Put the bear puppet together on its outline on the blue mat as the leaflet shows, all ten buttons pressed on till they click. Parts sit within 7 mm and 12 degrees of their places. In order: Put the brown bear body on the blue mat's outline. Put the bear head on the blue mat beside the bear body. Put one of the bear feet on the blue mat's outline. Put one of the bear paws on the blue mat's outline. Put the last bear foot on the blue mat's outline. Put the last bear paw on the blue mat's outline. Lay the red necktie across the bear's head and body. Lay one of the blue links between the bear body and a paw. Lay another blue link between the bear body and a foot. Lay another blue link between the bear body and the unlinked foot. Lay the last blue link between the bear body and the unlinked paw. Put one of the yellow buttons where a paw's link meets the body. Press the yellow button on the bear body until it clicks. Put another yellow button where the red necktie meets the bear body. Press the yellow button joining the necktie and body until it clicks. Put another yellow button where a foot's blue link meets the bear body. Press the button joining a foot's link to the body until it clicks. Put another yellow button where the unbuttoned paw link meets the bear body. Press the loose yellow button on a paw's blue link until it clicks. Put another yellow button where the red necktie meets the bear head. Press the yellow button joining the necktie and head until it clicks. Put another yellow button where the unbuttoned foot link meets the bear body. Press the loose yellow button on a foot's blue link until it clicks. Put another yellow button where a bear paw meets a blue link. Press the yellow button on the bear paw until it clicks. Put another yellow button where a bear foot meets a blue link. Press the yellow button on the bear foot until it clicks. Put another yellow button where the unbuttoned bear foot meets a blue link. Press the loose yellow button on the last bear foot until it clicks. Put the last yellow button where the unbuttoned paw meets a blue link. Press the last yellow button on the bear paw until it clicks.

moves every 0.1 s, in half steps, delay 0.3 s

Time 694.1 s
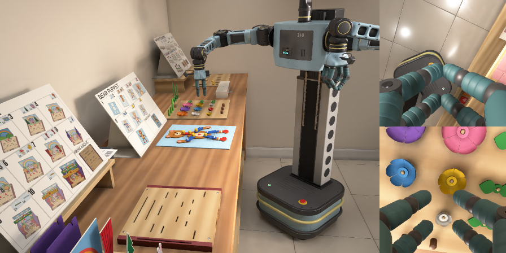C521 R509619681502600499504501600021t519481631i519518631m481518631r481481631e546555743 L636586548500600500402500480000t519506630i519493630m481492631r481505631e710549553

R534496675501584497500e620480582
R535498677502584499500e623484569
R534498675502584499500
R534500675502584499500 Lr500497498
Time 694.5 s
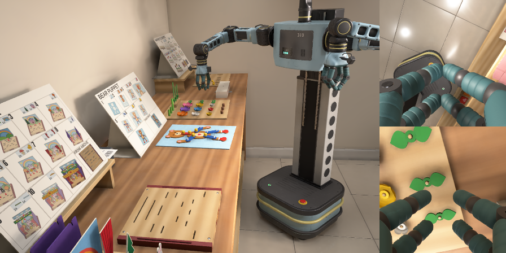C521 R514619708502600498548501588021t519481631i519518631m481518631r481481631e563551762 L636586548500600500402500480000t519506630i519493630m481492631r481505631e710549553

R534502675501582497500
R534502675502582499500
R534502675502582499500e578492514
R534504675502584499500e568496509
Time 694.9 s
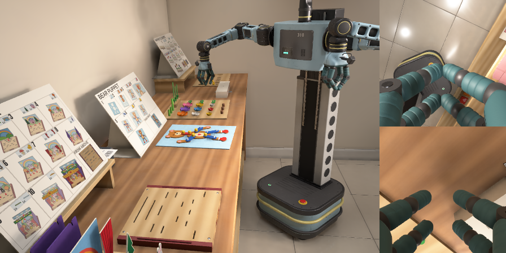C521 R518619737501600497582501557021t519481631i519518631m481518631r481481631e582548772 L636586548500600500402500480000t519506630i519493630m481492631r481505631e710549553

R533504674502584499500e551502505
R535506673502584499500e540504503
R533506674503582501500
R533510674503582501500
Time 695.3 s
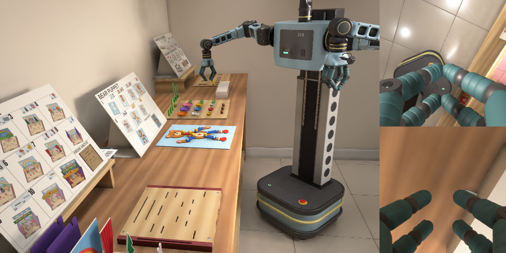C521 R523619765500600496599500514021t519481631i519518631m481518631r481481631e596546775 L636586548500600500402500480000t519506630i519493630m481492631r481505630e710549553

R534520671503578501500
R532530665503572501500
R529540648503554501500e457534497 Le502500499
R523546625503534501500e451542494 Li500504499
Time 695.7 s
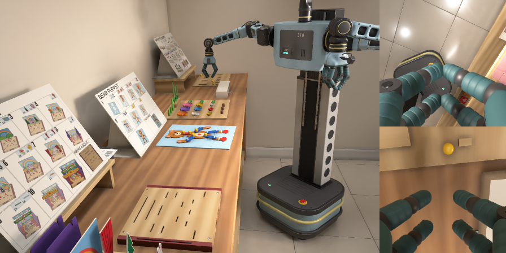C521 R528621793499600496595500468021t519481631i519518631m481518631r481481631e600547776 L636586548500600500402500480000t519506630i519493630m481492631r481505630e710549553

R517540593503518501500
R512530566
R506518539504502500500 Li500504498
R501510521
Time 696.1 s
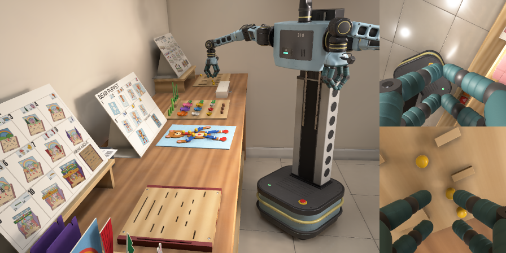C521 R533627816498600496582499442021t519481631i519518631m481518631r481481631e595552775 L636586549500600500402500480000t519507630i519493631m481492631r481505630e710549553

R501504509
hold
hold
hold
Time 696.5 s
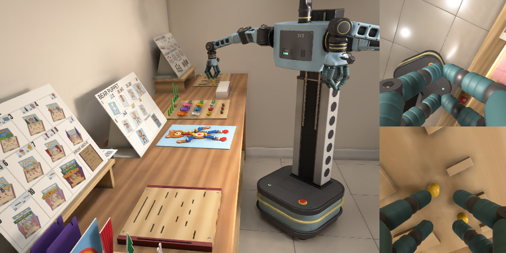C521 R534631823498600497580499440021t519481631i519518631m481518631r481481631e589556774 L636586548500600500402500480000t519507630i519494631m481492631r481505630e709550553

hold
hold
R501498497
hold
R502498496 Li500503499
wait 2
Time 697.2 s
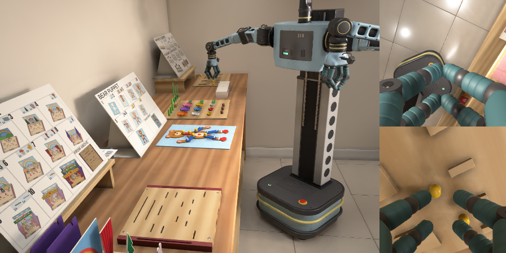C521 R534631823498600498580500441021t519481631i519518631m481518631r481481631e589556774 L636586548500600500402500480000t519507630i519494630m481492631r481505630e709550553

hold
R494504502500506500500 Li500503498
R488508503500510500500
R482516502500514500500
R482520502500514500500
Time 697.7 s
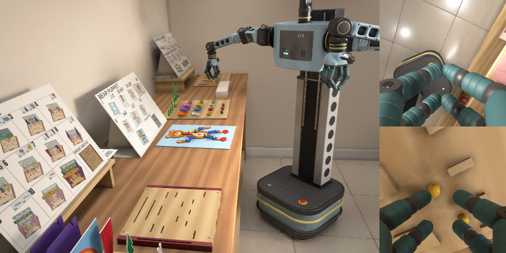C521 R534631822498600498581500441021t519481631i519518631m481518631r481481631e589556774 L636586548500600500402500480000t519507630i519493631m481492631r481505630e709550553

R487524501
R494524502
R498520501501502502500
R500516500 Lr500496499
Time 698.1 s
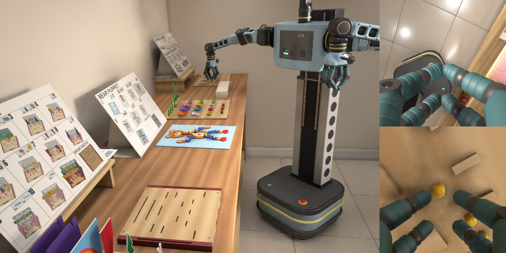C521 R531633823498600497577500436021t519481631i519518631m481518631r481481631e585557773 L636586548500600500402500480000t519507630i519493630m481492631r481505630e709550553

hold
hold
hold
hold
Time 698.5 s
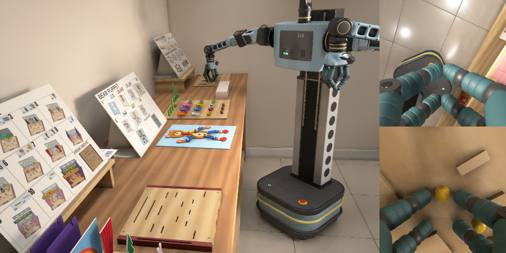C521 R530637823498600498575500434021t519481631i519518631m481518631r481481631e583560772 L635586548500600500402500480000t519507630i519493630m481492631r481505630e709550553

Rt500504500i500496500m500495500r500505500
R503500501
Rm500495500
Rt500505500i500495500m500495500r500505500
R501502502t500504500m500495500r500505500
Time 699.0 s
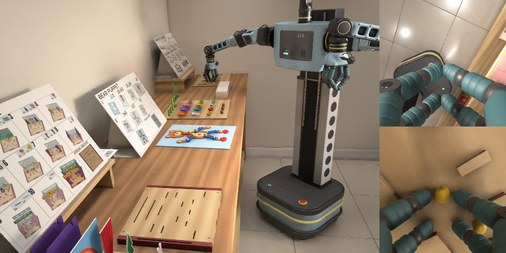C521 R530637823498600498575500434020t519482631i519518631m481517631r481483631e582560772 L636586548500600500402500480000t519507630i519493630m481492631r481505631e709550553

Rt500504500i500495500m500495500r500505500 Li500504499
Rt500499500i500499500m500495500r500505500
Rt500499500m500495500r500505500 Lr500497498
Rm500495500r500505500
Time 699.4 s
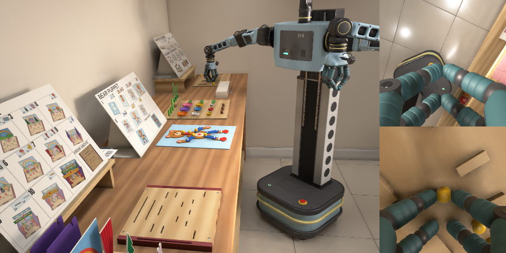C521 R530637823498600498575500434013t519487631i519516631m481511631r481489631e582560772 L636586548500600500402500480000t519507630i519493630m481492631r481505631e709550553

R500502500t500503499i500495499m500498499r500502499
R500500500t500505498i500492497m500495497r500505497
R500496500
R501486502t500504499
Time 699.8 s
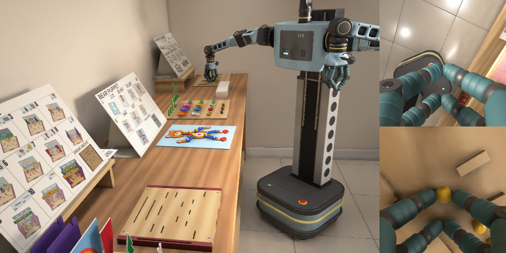C521 R530637823498600498575500434014t519486631i519516631m481507632r481493631e582560772 L636586548500600500402500480000t519507630i519494631m481492631r481505630e709550553

R503476501i500493498
R502468499
R502468499
R502476499t500503499i500494499m500497499r500503499
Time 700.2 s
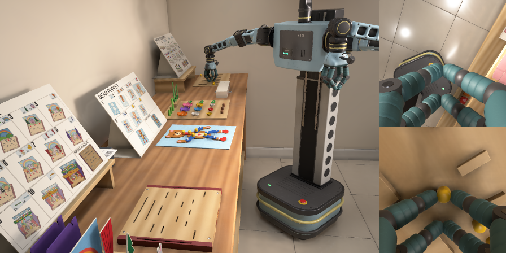C521 R530636823498600498575500434011t519488631i519515631m481506630r481493630e583559772 L635586549500600500402500480000t519507630i519494631m481492631r481505630e709550553

hold
hold
Ri500494498
hold
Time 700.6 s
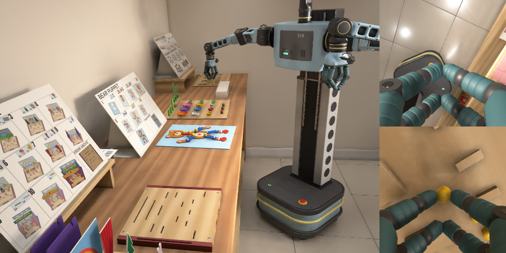C521 R530631823498600498575500434011t519488631i519515631m481506630r481493630e584557773 L636586548500600500402500480000t519507630i519494631m481492631r481505630e709550553

hold
B503503500
B513510500
B526519500
B536527499
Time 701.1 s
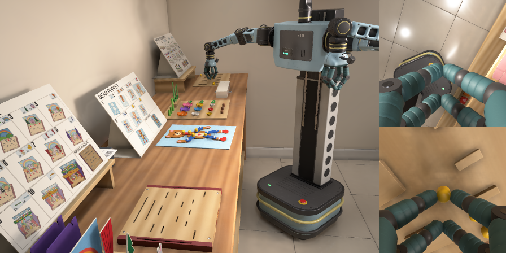C521 R530631823498600498575500434011t519488631i519515632m481506631r481493630e584556773 L636586548500600500402500480000t519507630i519494631m481492631r481505630e709550553

B540530499
B536527499
B526519500
Li500503498 B512509500
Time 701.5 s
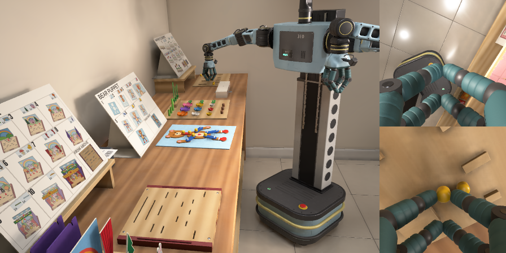C521 R526631810498600498575500434011t519488631i519515632m481506631r481493630e581556762 L631586535500600500402500480000t519507630i519494631m481492631r481505630e706550542

hold
hold
Li500503499
hold
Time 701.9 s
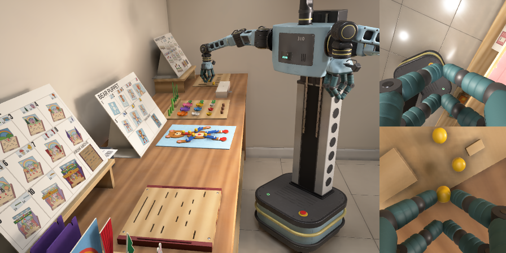C521 R523631798498600498575501434011t519488631i519515632m481506631r481493630e577557748 L627587522500600501402500480000t519507630i519493630m481492631r481505630e702550528

hold
hold
hold
hold
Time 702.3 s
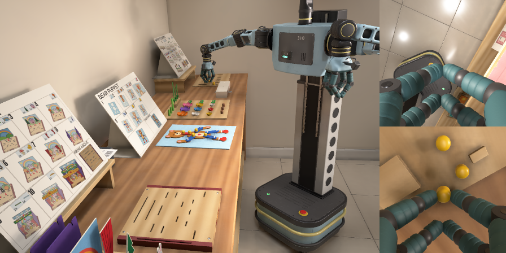C521 R523631799498600498575500434011t519488631i519515632m481506631r481493630e577557749 L628586524500600500402500480000t519507630i519493630m481492631r481505630e701550528

Lr500496499
hold
hold
R501492487
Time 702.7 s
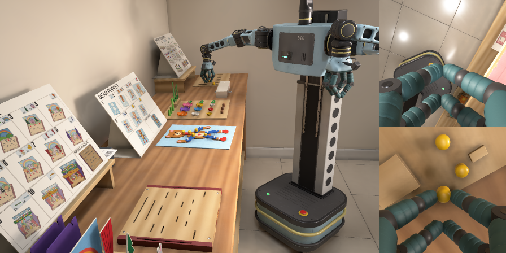C521 R523631799498600498575500434011t519488631i519515632m481506631r481493630e577556748 L628586524500600500402500480000t519507630i519493630m481492631r481505630e702550528

R499486472
R498474444500496500500
R496466419500492500500
R494464383500482500500 Li500504498
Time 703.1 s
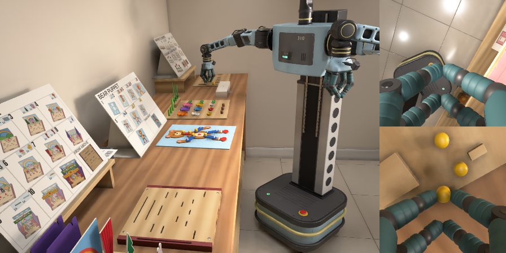C521 R523631798498600498575500434011t519488631i519515632m481506631r481493630e577556749 L628586524500600500402500480000t519507630i519493630m481492631r481505631e702550528

R491468356500474500500e564462507
R489476336498466501500e554468503
R488482327497462499500e536476501
R489488324497460499500m500496498r500504498e519484500 Li500504499
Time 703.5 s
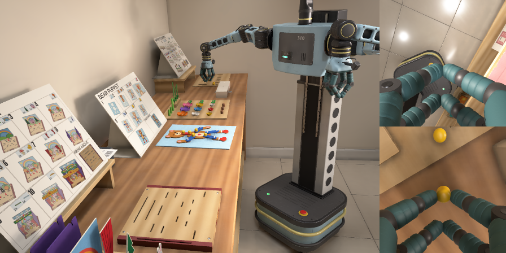C521 R522626785498600499579501438011t519488631i519515632m481506631r481493630e586550751 L628586524500600500402500480000t519507630i519493630m481492631r481505631e701550528

R489492324497458499500t500504499i500493497m500495498e502488499 Lr500497498
R491494323497458499500e487494499
R490494321497458499500e473498498
R491494323497458499500e457502497
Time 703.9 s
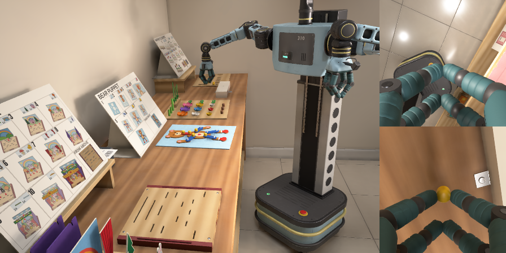C521 R520623757498600499590501455011t519488631i519515632m481506630r481493630e593545751 L628586524500600500402500480000t519507630i519493630m481492631r481505631e701550528

R491494323497458499500e445506495
R491496323497458499500e427512490
R491496323497458499500e410516482 Li500503498
R491498323497460499500e397520473
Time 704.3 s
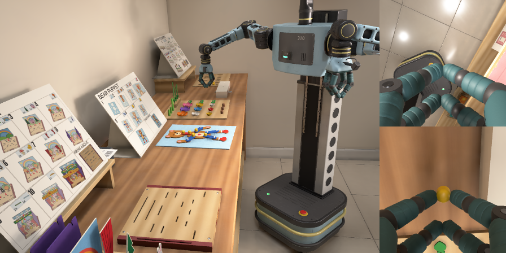C521 R518623729499600499597501477011t519487631i519514631m481506630r481493630e590545751 L628586524500600500402500480000t519507630i519494631m481492631r481505630e701550528

R491498323497460499500e390526466
R492498325497460499500
R492498325497458499500
R492500325498458501500
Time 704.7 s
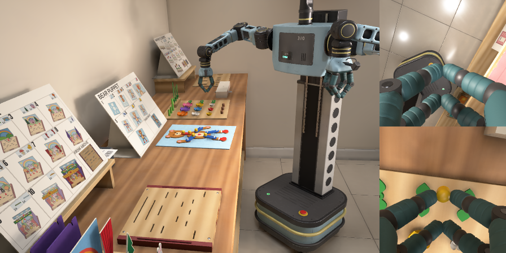C521 R517622701500600498600500500011t519487631i519514631m481506630r481493630e577547748 L628586524500600500402500480000t519507630i519493630m481492631r481505630e702550528

R493500323498458501500
R492500325498460501500
R495500325497460499500
R495502325497460499500e403528365
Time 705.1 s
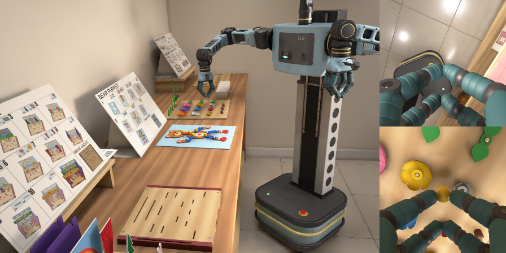C521 R515622673501600498597500523011t519487631i519514631m481506630r481493630e557551739 L628586524500600500402500480000t519507630i519493630m481492631r481505630e701550528

R495504325498458501500e417524356
R493504323498458501500e430518343
R493504326497458502500
R495504325497460502500
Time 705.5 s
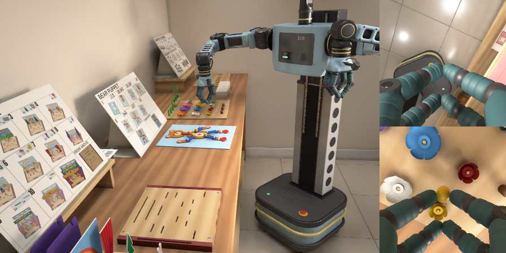C521 R514623644502600498590499544011t519487631i519514631m481506630r481493630e539557720 L628586524500600500402500480000t519507630i519493630m481492631r481505630e702550529

R495506325497460502500
R495508325498462501500
R494510328499464503500i500495498
R495512344498472504500
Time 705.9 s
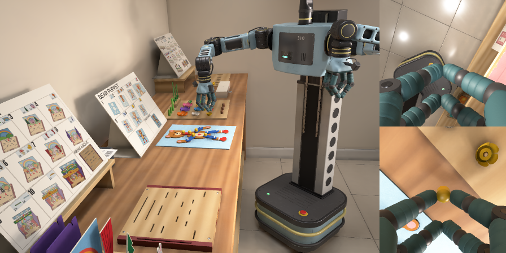C521 R513624616503600498577499564011t519487631i519514631m481506630r481493630e529560695 L628586524500600500402500480000t519507630i519493630m481492631r481505630e702550529

R496512367498482504500
R497512400
R498510430
R497508459
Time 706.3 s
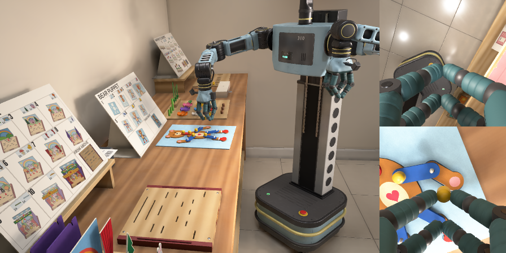C521 R512626589504600499564498577011t519488631i519515631m481506630r481493630e531562666 L628586523500600500402500480000t519507630i519493630m481492631r481505630e702550529

hold
R496502493m500497499
Lr500496499
R498500501498500501500
